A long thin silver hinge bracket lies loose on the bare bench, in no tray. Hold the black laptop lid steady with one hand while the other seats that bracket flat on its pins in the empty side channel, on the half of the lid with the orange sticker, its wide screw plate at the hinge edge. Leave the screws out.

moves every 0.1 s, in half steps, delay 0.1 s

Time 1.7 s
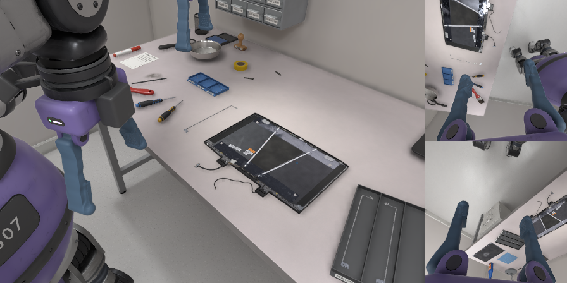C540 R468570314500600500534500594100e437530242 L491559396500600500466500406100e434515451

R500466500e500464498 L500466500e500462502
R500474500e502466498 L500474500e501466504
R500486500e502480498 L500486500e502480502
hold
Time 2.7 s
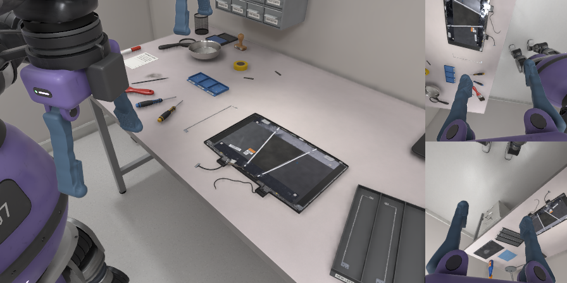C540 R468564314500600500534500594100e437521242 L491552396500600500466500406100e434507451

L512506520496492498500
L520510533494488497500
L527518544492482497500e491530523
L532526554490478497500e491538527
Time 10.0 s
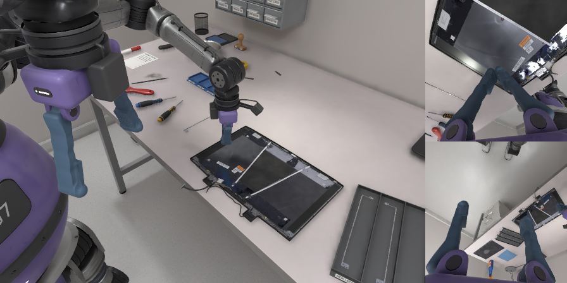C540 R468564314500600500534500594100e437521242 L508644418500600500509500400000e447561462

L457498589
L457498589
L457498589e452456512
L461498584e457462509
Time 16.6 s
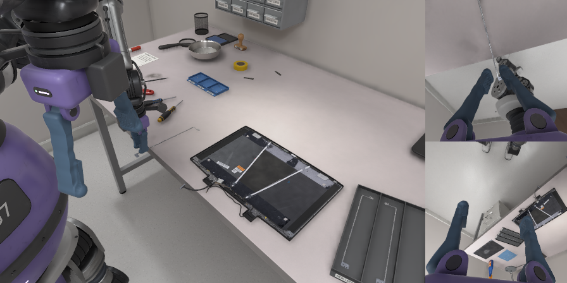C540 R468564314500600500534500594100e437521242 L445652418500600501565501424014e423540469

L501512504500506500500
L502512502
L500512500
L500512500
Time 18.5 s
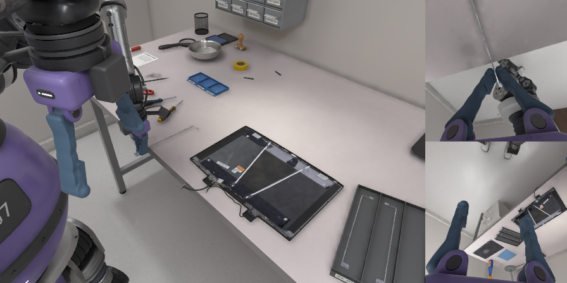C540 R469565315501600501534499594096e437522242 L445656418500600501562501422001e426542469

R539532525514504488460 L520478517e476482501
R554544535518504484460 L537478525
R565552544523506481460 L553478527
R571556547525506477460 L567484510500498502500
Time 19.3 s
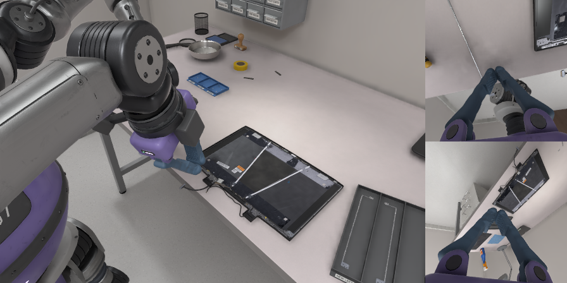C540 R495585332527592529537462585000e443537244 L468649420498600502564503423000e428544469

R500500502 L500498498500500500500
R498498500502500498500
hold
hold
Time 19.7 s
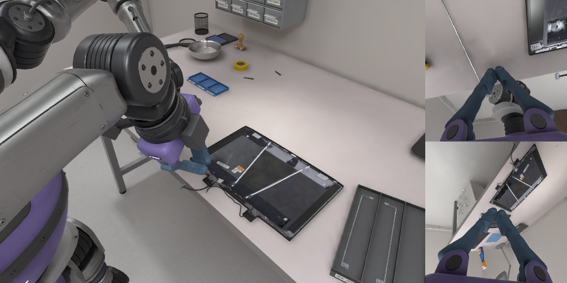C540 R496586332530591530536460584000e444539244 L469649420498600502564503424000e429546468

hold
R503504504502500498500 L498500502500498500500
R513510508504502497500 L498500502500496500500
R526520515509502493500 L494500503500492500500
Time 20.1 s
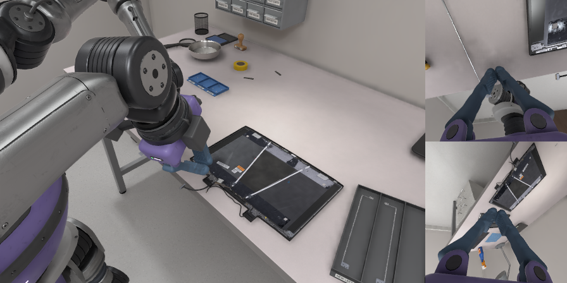C540 R496586333531590531536459584000e444540244 L468649420498600502565503424000e429545468

R537528525514504488500 L489502507500486500500
R548538532516506484500 L487502508500482498500
R560546538520506482500 L485500510498478498500
R567552543523506479500 L480500514498472500500
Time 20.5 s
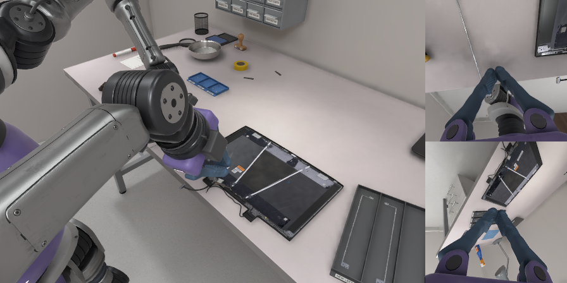C540 R504592338538584538535449579000e445546246 L466649421498600502572503430000e428544469

R569552545525508477500 L478502517500470500500
R567552545525508477500 L476502517500468498500
R567552543525508477500 L476502517498466498500
R567552543525506479500 L476502515498468498500
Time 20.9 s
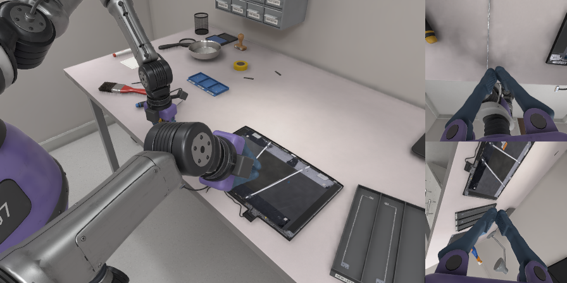C540 R519603347553569549529431566000e447559253 L462649425499600501586501448000e424540469

R564548540523506479500 L480502514500470498500
R554540533518506482500 L482502514500474500500
R543532527516506486500 L485506510500480500500
R528522518511504489500 L491516507500490500500
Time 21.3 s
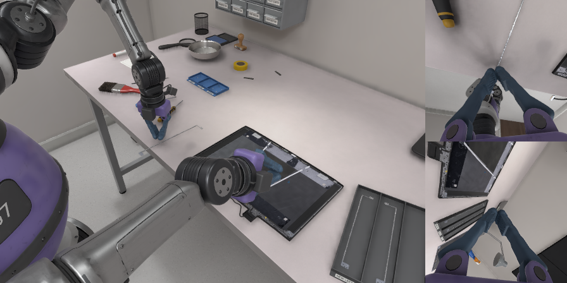C540 R533615357564551557520417551000e446572264 L457650428500600500596500471000e420537469

R517512508507502493500 L498526502
R510504503 L500524500
L500516498
R500500500 L498510500
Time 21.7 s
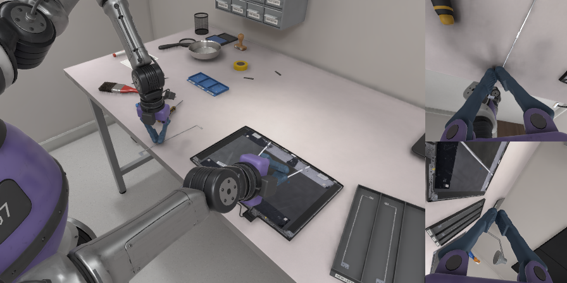C540 R537617359567545559517414547000e445576270 L456655429500600500596500474000e422539469

L496510498
L489512493
L482510486
L478510483
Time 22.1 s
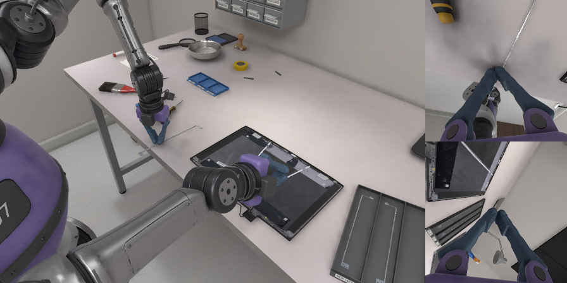C540 R537617359567545559517414547000e445576270 L455655428501600501596499474000e422539469

L480510485
L487506490
L493498495498500502514
L496490498
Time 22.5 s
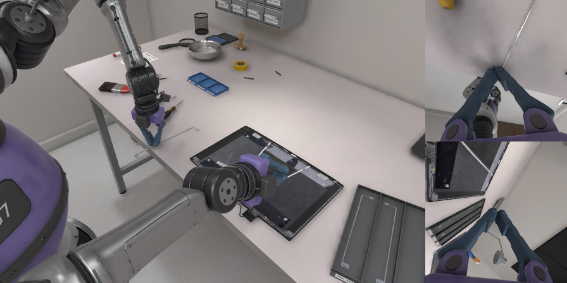C540 R537617359567545559517414547000e445577270 L453655426501600500597499474000e422539469

L498482498
R500500500 L497482496502506502500
L495490493500514502500e492498501
L491496491500520500500
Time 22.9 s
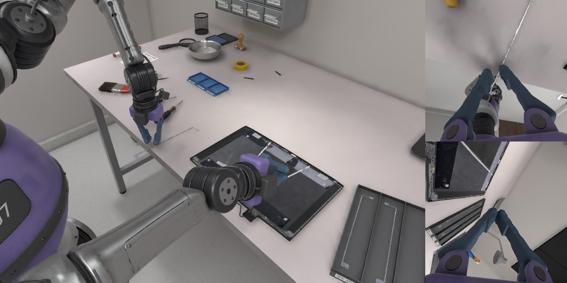C540 R537617359567545559517414547000e445576270 L452652425500600500596500471014e421537469

L487500488500526500500
L486502486500530500500
L488502484500532500500
L486502484500532500500
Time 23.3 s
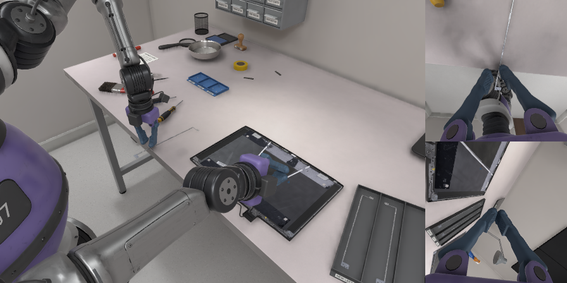C540 R537617359567545558517414547000e445577270 L449652422500600500588500452014e421537469

L486502484500534500500
L486502486500532500500
L488502486500528500500
L487502488500524500500
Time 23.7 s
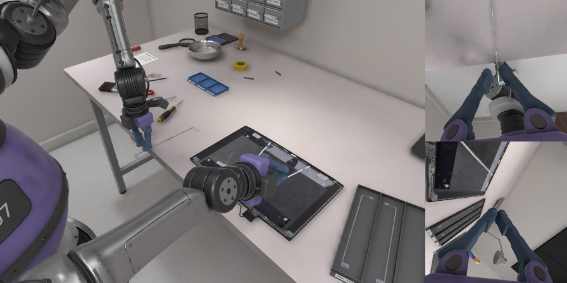C540 R537617359567545558517414547000e445577270 L446652419500600500573500432014e423538469

L491500491500520500500
L495500493500514500500
L497500496500508500500
hold
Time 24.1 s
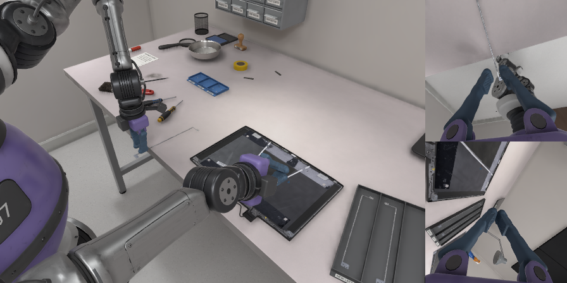C540 R537617359567545558517414547000e445577270 L444652417500600500563500423014e424538468

hold
hold
L500508500
L500514500
L502516500
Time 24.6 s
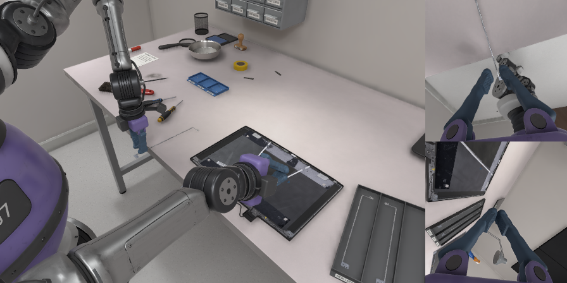C540 R537617359567545558517414547000e445577270 L444653417500600500563500422014e425539468

L502516500
L500514500
L498512500
hold
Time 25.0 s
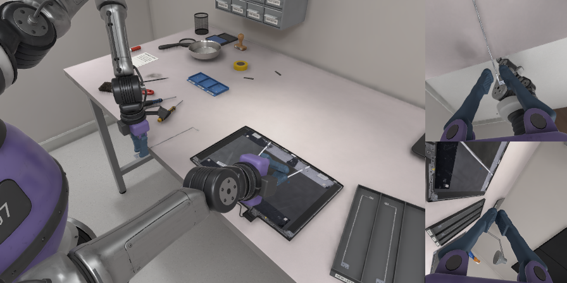C540 R537617359567545558517414547000e445577270 L444656417500600500563500422014e427542469

hold
L502500500
L502500500500500500486
hold
hold
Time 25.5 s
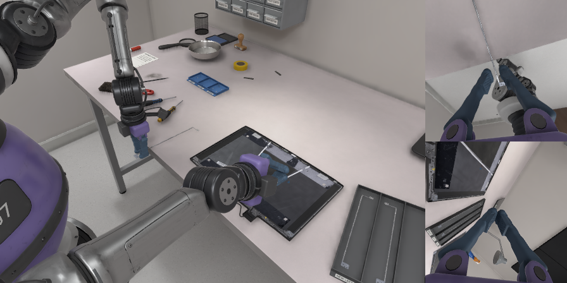C540 R537617359567545558517414547000e445577270 L444657417500600500563500422014e428543468

hold
hold
hold
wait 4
L500492500
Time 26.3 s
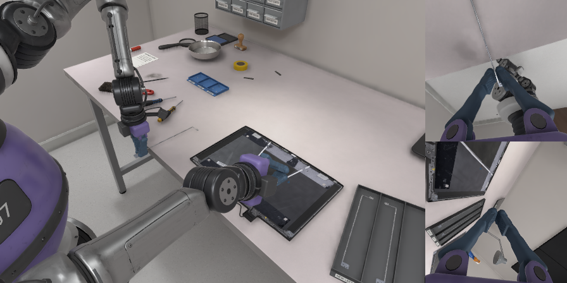C540 R537617359567545558517414547000e445577270 L444657417500600500563500422001e428543469

L502484502
L509478507
L518478516
L537478525
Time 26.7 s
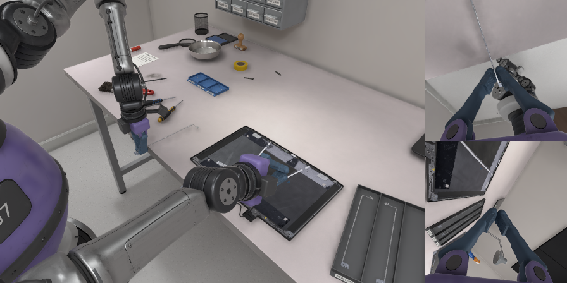C540 R537617359567545558517414547000e445577270 L445654418500600500563500422001e425540468

L553478527
L569484511502498502500
L580492492502496502500
L583496482501496504500
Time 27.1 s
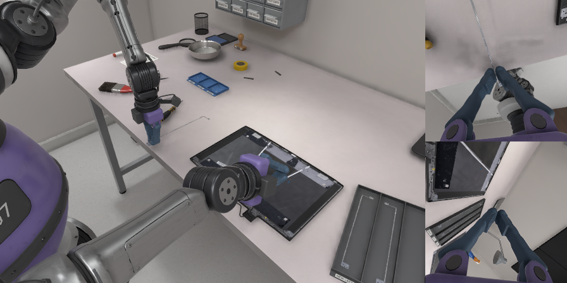C540 R537617359567545558517414547000e445577270 L456649422499600500563501423001e424537468

L583498478503498504500
L584498476504498502500
L581498478502496502500
L575498479502498502500
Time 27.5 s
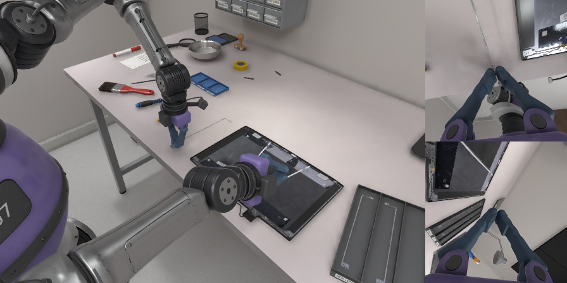C540 R537617359567545558517414547000e445577270 L475649418496600502565504424001e434549467

L562498484502498500500
L542498487502498500500
L525500493
L512500498
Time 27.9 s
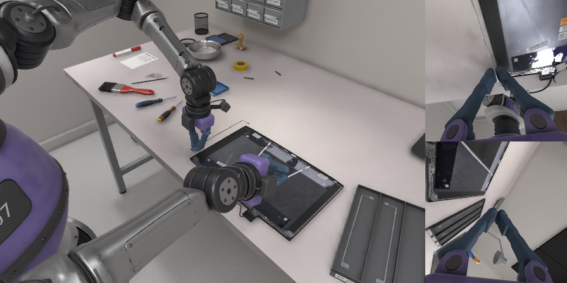C540 R537617359567545558517414547000e445577270 L488648414494600503566506426001e442558464

hold
hold
hold
R500504500
R500510500e500508500 Le498504502
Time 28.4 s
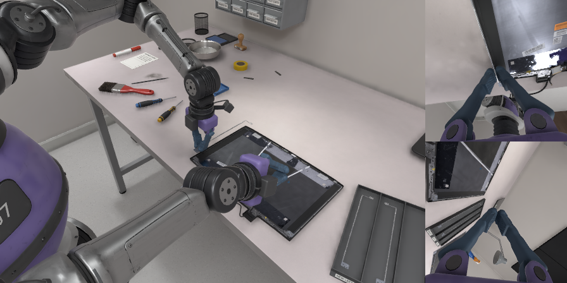C540 R537617359567545558517414547000e445577270 L490648413494600503566506426001e443559464

R500516500e500516500 Le496510501
R500520500e500522500 L500498500e494514503
R500524500e500526500 Le494518503
R500530500e500532500 Le492522503
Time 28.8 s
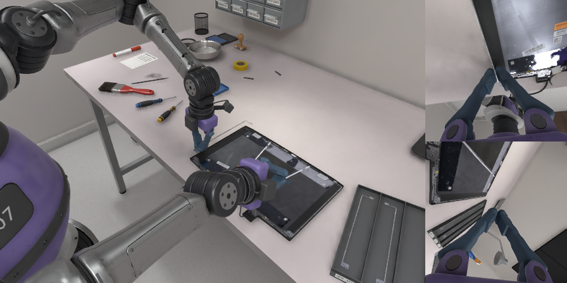C540 R537621359567545558517414547000e445580270 L490648413495600503566506426001e442560464

R500534500e500536500 Le491526505
R500536500e500538500 Le489528505
R500540500e500538500 Le489528505
R500542500e500540500 Le492530503
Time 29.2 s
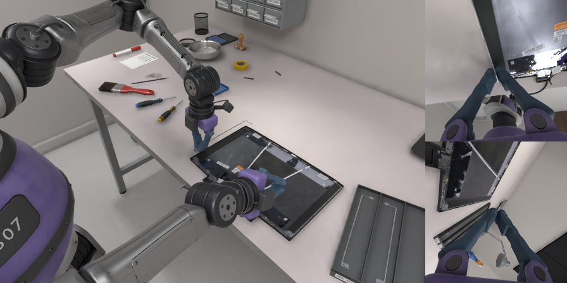C540 R537628359567545558517414547000e445588270 L490648414495600503567506426001e440566465

R500540500e500542500 Le492532503
R500538500e500540500 Le492532503
R500538500e500538500 Le494532503
R500536500e500536500 Le494532501
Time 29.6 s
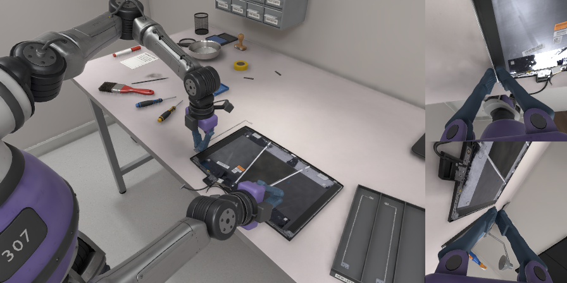C540 R537637359567545559517414547000e445597270 L490648414495600503567506426001e438572466

R500532500e500534500 Le496530501
R500528500e500528500 L500502500e496526501
R500524500e500522500 Le498520500
R500518500e500518500 Le498516500
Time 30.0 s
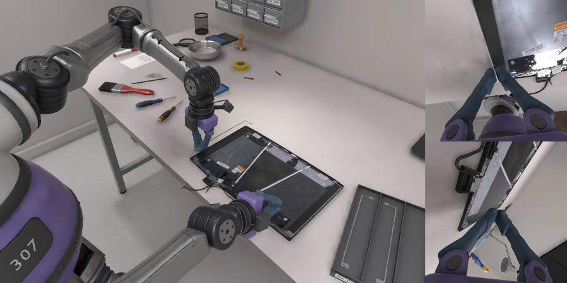C540 R537644359567545558517414547000e445604270 L490648413494600503566506426001e436579467

R500510500e502510500
hold
R500502500
hold
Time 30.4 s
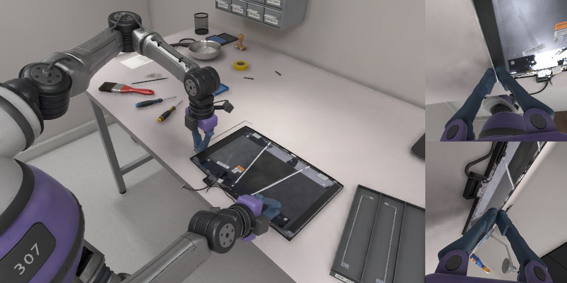C540 R537647359567545558517414547000e445606270 L490648413494600503567506426001e436581467

R500502500
hold
hold
R500506500 L500506500
R500514500 L500512500
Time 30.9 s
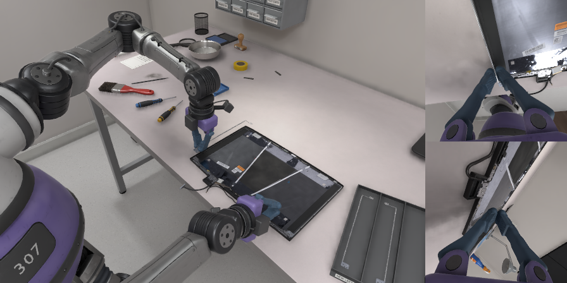C540 R537647359567545558517414547000e445606270 L490648413494600503567506426001e436581467

R500520500 L500516498500500502500
R500522500 L500516498
R500518500 L500516500
R500514498 L500516500
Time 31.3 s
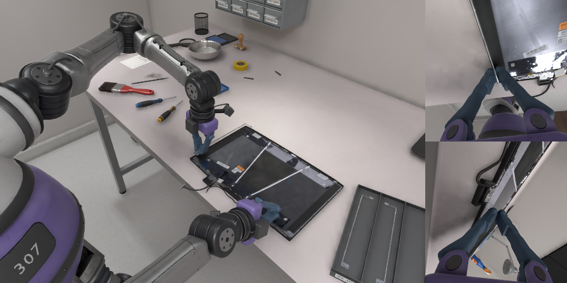C540 R537651359567545559517414547000e444608271 L490651413493600503566507426001e437582467

R500512498498502500500
R500516498
hold
R500516498500500502500
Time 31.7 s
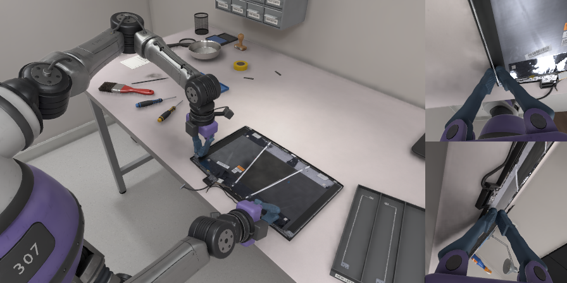C540 R537652359568545558517414547000e444609272 L490653413494600503566507426001e438582466

L502502500
hold
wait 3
L504502500
hold
